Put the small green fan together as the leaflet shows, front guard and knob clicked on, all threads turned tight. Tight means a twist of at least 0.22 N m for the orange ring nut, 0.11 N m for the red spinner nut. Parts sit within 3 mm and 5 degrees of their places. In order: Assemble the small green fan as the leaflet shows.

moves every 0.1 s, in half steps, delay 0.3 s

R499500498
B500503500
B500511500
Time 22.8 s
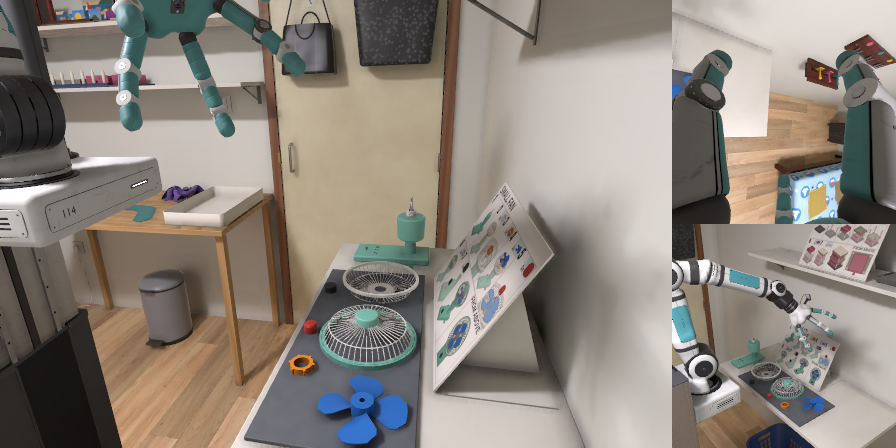C519 R475496353545572447421504438158t500410647i585472647m553573647r447573647l415472647e358421425

B500522500
B500532500
B501541500
B501548500
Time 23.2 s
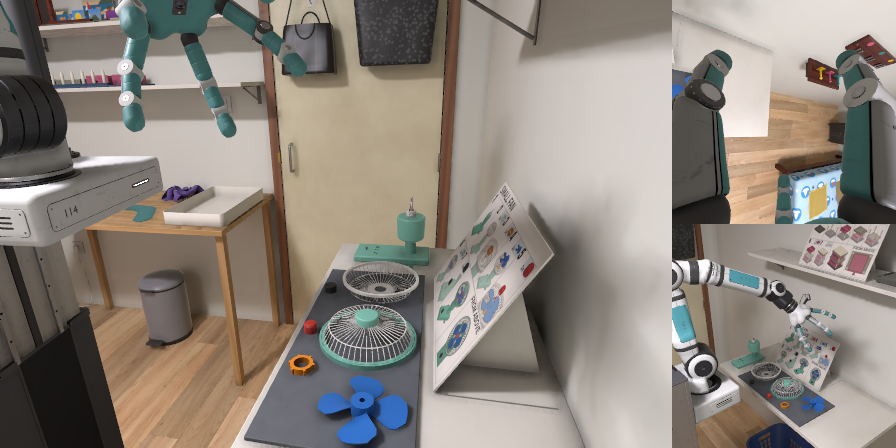C519 R476496355545572447421505438158t500410647i585472647m553573647r447573647l415472647e358421427

B501553499
B500556499
R498498501 B500557500
B500556500
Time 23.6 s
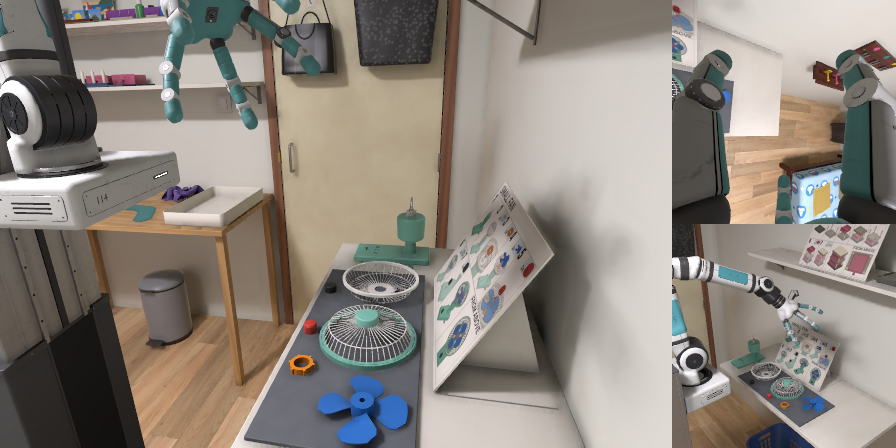C519 R479496375545572447421504438158t500410647i585472647m553573647r447573647l415472647e361421444

B501552500
B501547500
B500541500
B500532499
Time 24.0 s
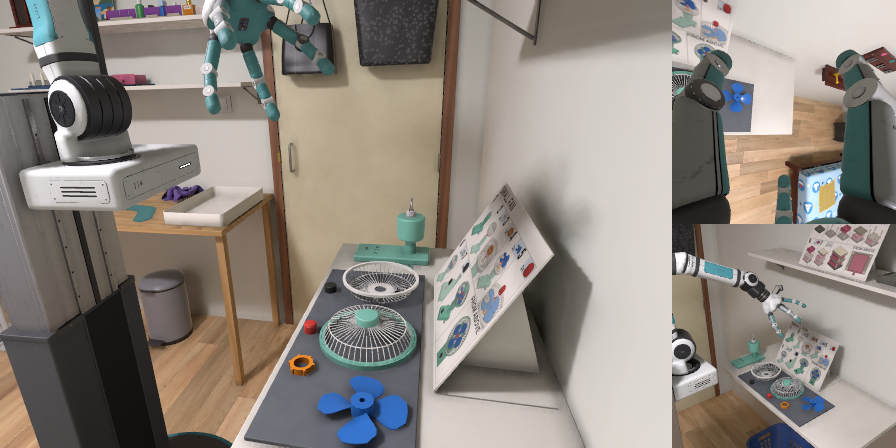C519 R483496400545572447421504439158t500410647i585472647m553573647r447573647l415472647e365421469

B500522500
B500512500
hold
hold
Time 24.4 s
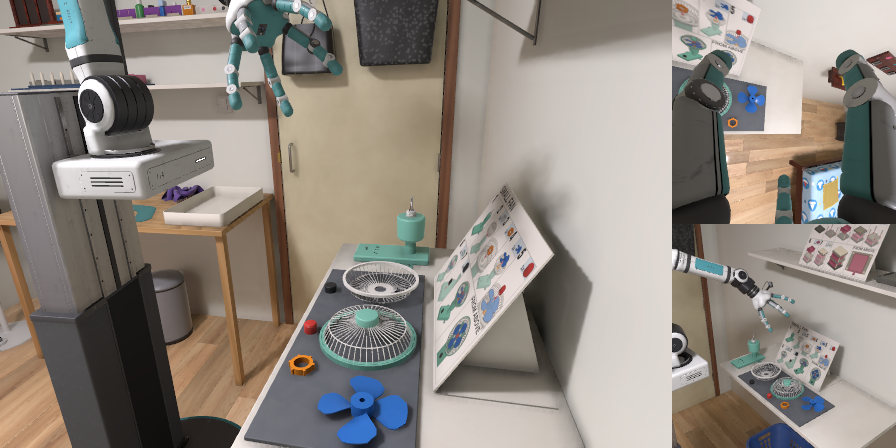C519 R485496416545572447421504439158t500410647i585472647m553573647r447573647l415472647e368421487

hold
hold
hold
hold
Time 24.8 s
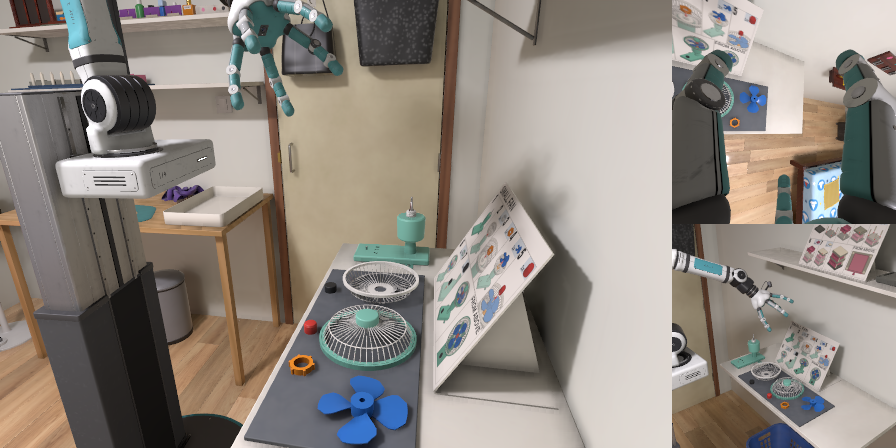C519 R485496417545572447421504439158t500410647i585472647m553573647r447573647l415472647e369421490

hold
hold
hold
Ri505499498l495499498
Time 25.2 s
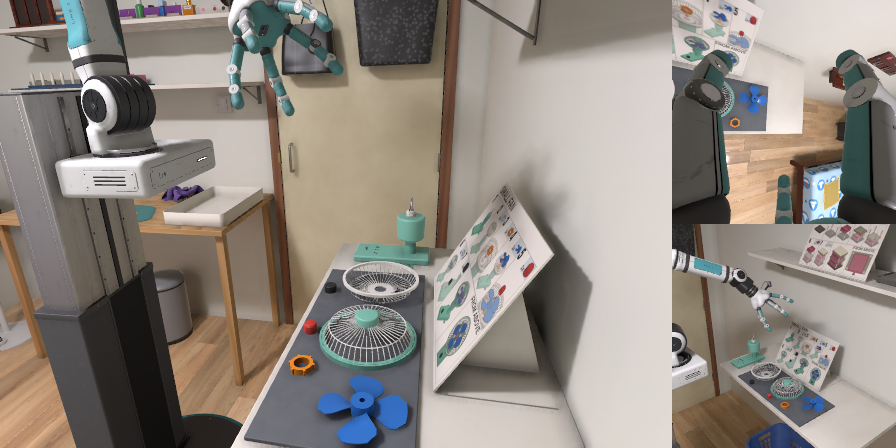C519 R486496417545572447421504439158t500410647i585472647m553573647r447573647l415472647e368421490

Ri513496493l487496493
Ri519494489l481494489
Ri518494489l482494489
Ri513496491l487496491
Ri510497492l490497492
hold
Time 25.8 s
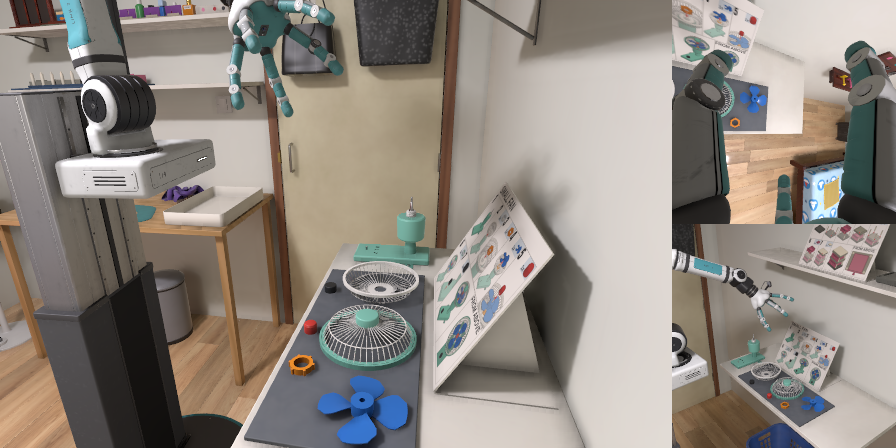C519 R486496417545572447421504439158t500410647i596469641m553573647r447573647l404469641e368421490

Ri504499496l496499496
R500502500t500502500i503499497m499499500r501499500l497499497
R504510505504500499500t500505500m497496500r503496500
R510522514512502497500t500508500i501499499m495493500r505493500l499499499
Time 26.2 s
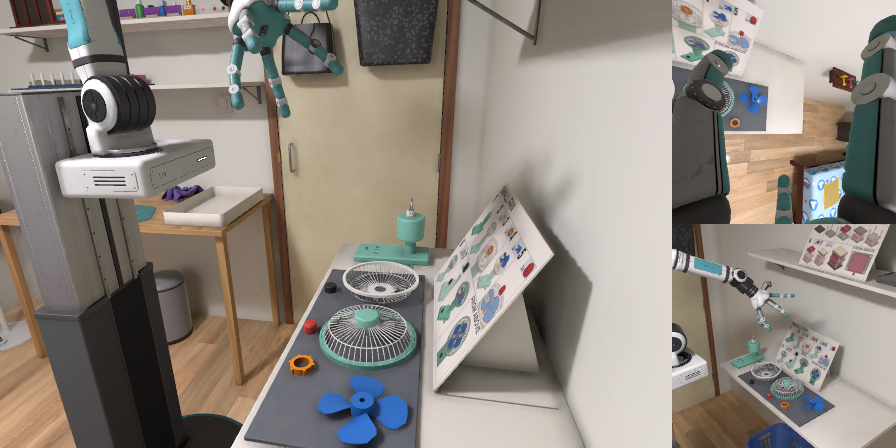C519 R486496417545572447421504439158t500410647i610464632m553573647r447573647l390464632e368421490

R520542526519504495500t500510500m494492500r506492500
R528562540527506492500t500510500m494492500r506492500
R534578555537508490500t500508500m494492500r506492500
R534590563542512488500t500506500m494491500r506491500
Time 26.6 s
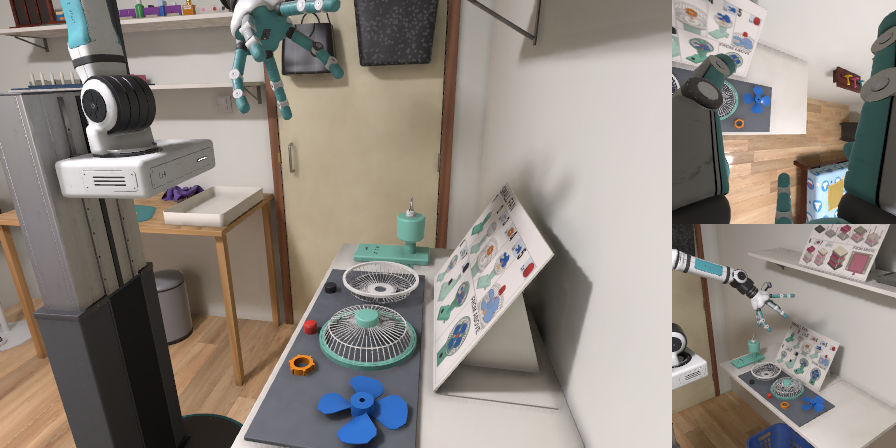C519 R487499419546573449421508439153t500415647i613464629m550568647r450568647l387463629e370421489

R533596568545516490500t500505500m494491500r506491500
R531598568543518490500t500506500m494491500r506491500
R530600564537516490500t500507500m494491500r506491500
R529604560528512490500t500507500m493491500r507491500
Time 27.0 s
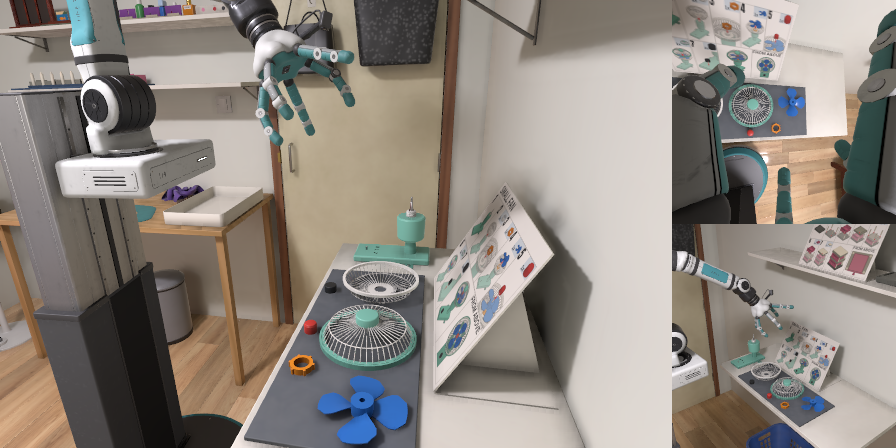C519 R494516431548581466418528450129t500426647i613463629m542558647r458558647l387463629e378420485

R528608555518504491500t500508500m493491500r507491500
R525610551508496492500t500508500m493491500r507491500
R515610548501492489500t500508500m493491500r507491500
R506608544497488488500t500508500m493490500r507490500
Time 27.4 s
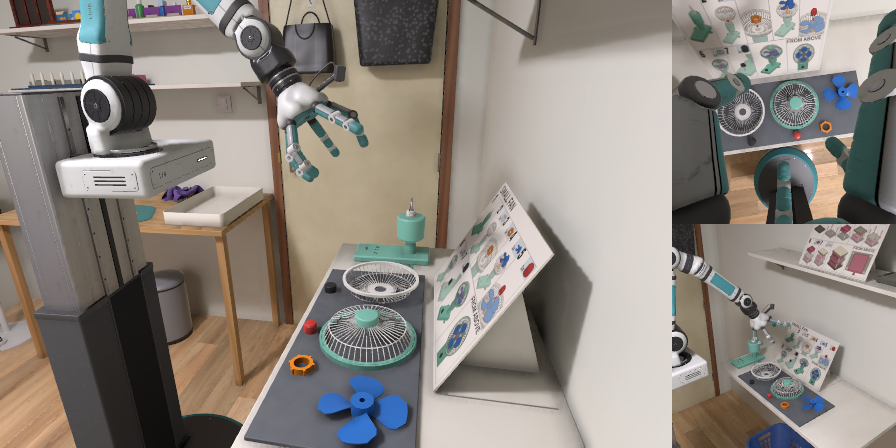C519 R501538446551584482416544470107t500434647i613463629m535548647r465548647l387463629e394420480

R495600535496484487500t500509500m493490500r507490500
R487592520496482485500t500510500m493490500r507490500
R478582510498482484500t500511500m493490500r507490500
R471572506500480484500t500511500m493490500r507490500
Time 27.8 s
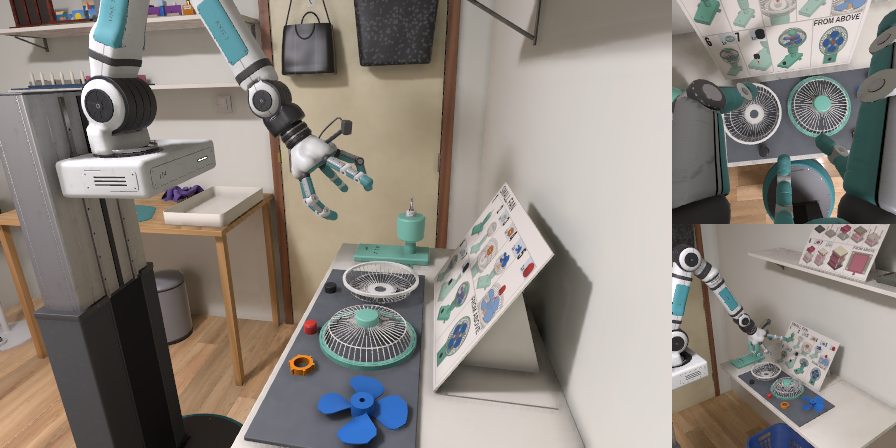C519 R505562456557581487420551467082t500444647i613463629m527537647r473537647l387463629e415426476

R467556509504482484500t500511499m493490499r507490499
R470542512507486488500t500511499m496495499r504495499
R477526513507490490500t500511500m497496500r503496500
R482516511506492492500t500511500m498498500r502498500
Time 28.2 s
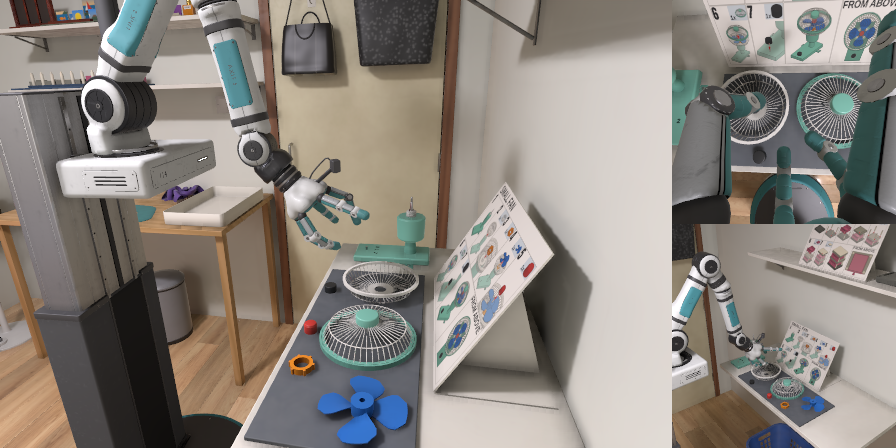C519 R502581460567574494432558455055t500457647i613463629m519526647r481526647l387463629e434436470

Rt500504499m497497499r503497499
Rt500516492i498501502m490486492r510486492l502501502
R498498499t500502500i500501500m500499500r500499500l500501500
Rt500500502i500500499m502503501r498503501
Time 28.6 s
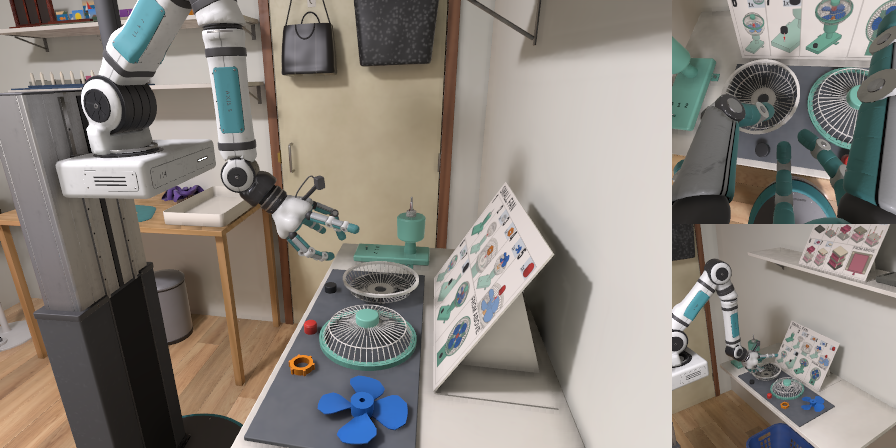C519 R497588463573568503441565453036t500471647i613463629m514519647r486519647l387463629e441444464

Rt500496504i501500499m504506503r496506503l499500499
Rt500510495i498500502m495493496r505493496l503500502
R497498497t500500501i501500500m501502501r499502501l500499499
Rt500499501
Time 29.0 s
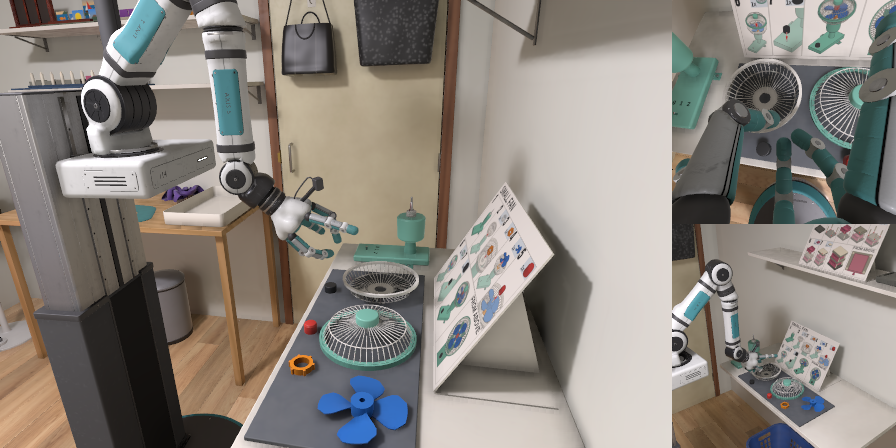C519 R497588463573568504441566453024t500477645i612464630m511515645r489515645l388464630e442444464

Rt500495503i501500499
Rl499500500
hold
Ri502499498l500500501
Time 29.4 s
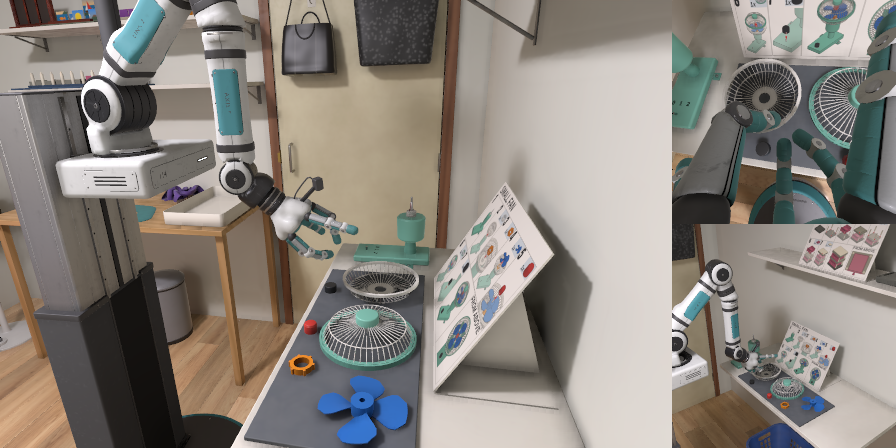C519 R497588463573568504441566453025t500479646i612464630m511516645r489516645l389464630e441444463

R498504499
R500514500
R506530500i500500499l499500499
R511550501
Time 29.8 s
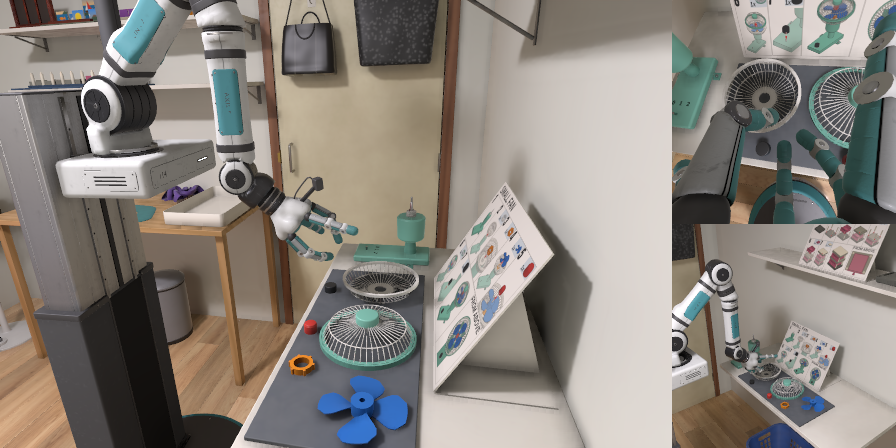C519 R497588463573568504441566453030t500477646i611464631m513519647r487519647l387463629e441444463

R513566501
R517574501i504499497
R519568503i504499496
R521556502
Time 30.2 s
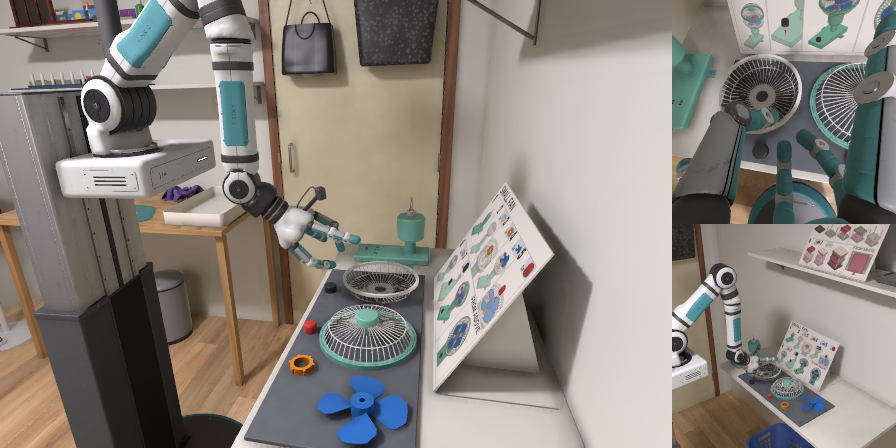C519 R498595463573568504441566453030t500477646i611464631m513519647r487519647l389464631e448450462

R523540500t500503500i501499499m498497500r502497500
R523528500t500505500m497496500r503496500
R516518500m497496500r503496500
R511510501t500505500m497495500r503495500
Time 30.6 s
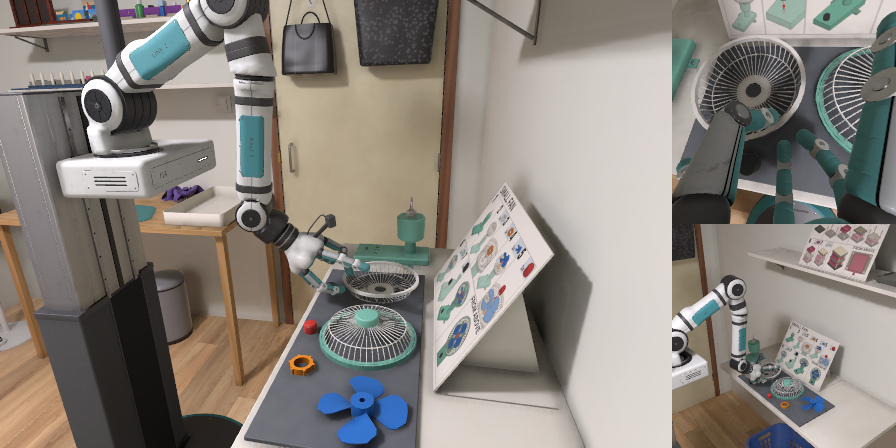C519 R503610463573568504441566453030t500477646i612464629m513519647r487519647l389464631e458465461

R504504501t500505500m497495500r503495500
Rt500505500m497495500r503495500
Rt500505500m497495500r503495500
R499498498t500505500m497495500r504495500
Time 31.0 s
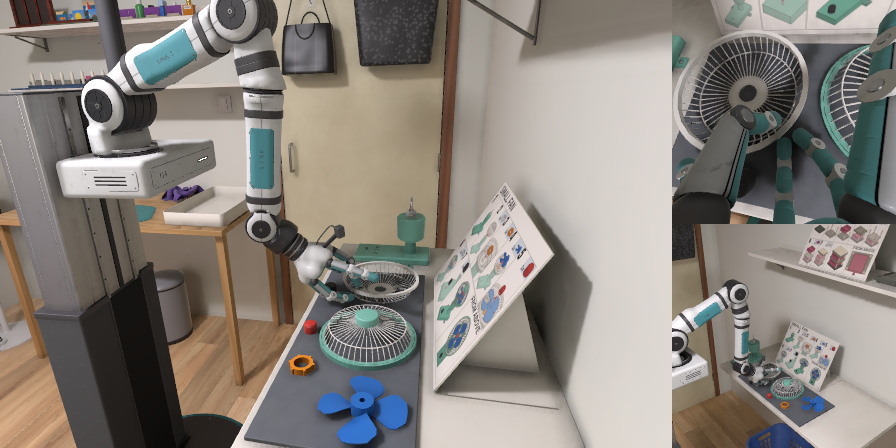C519 R508615464573568504441566453020t500482647i613463629m510515647r490515647l389464631e461470461

Rt500505500m496495499r504495499
R498498499t500505500m495494501r505494501
Rt500507496m493492496r508490498l499500499
Rt500521485i497501503m487483485r513483485l501500501
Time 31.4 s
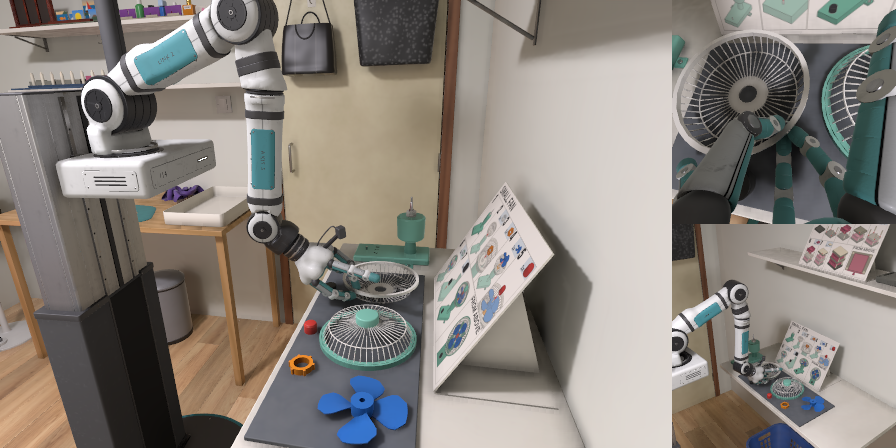C519 R508615464573568504441566453008t500488647i613463629m507509647r493509647l389464631e461471461

R498494499t500532471i494502505m480475471r520475470l504501503
R498486499t500534467i493503506m478474468r520474466l506502505
R498474501t500532472i494502505m479475473r519474472l507502505
R500462500t500525480i494502505m482478479r516477479l506502505
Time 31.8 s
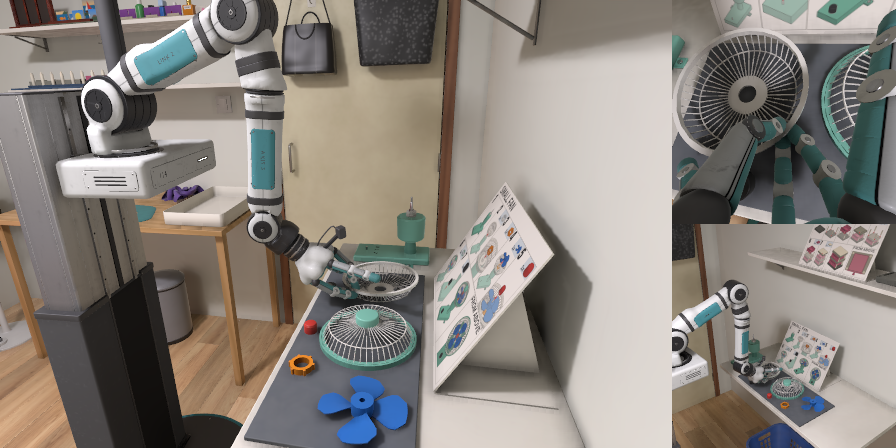C519 R508615464573568504441566453000t500492646i612463630m507505648r495505649l390464631e461471461

R498454499t500527478i494502505m481477477r517476477l506502504
R498446499t500530473i494502504m479474472r519473472l506502504
R498450499t500533469m477472468r521471468
R498460499t500534466m476471466r522470466l507502504
